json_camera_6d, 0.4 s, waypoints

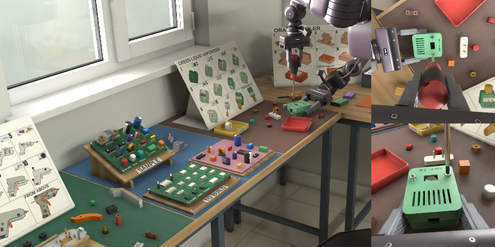R 485 -59 2099, -78 60 -18, -42 -29 86, 66. L 438 -238 2036, 6 93 35, -96 16 -25, 33. Base. Camera 1478, -6 -93 -36
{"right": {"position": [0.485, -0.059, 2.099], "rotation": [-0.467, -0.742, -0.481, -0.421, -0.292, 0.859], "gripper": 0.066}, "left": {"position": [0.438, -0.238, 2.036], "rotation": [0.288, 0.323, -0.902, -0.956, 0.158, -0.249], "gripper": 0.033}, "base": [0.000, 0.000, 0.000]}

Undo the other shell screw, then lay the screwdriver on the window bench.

{"right": {"position": [0.485, -0.059, 2.099], "rotation": [-0.467, -0.742, -0.481, -0.420, -0.293, 0.859], "gripper": 0.056}, "left": {"position": [0.438, -0.238, 2.036], "rotation": [0.378, 0.303, -0.875, -0.923, 0.195, -0.331], "gripper": 0.023}, "base": [0.000, 0.000, 0.000]}
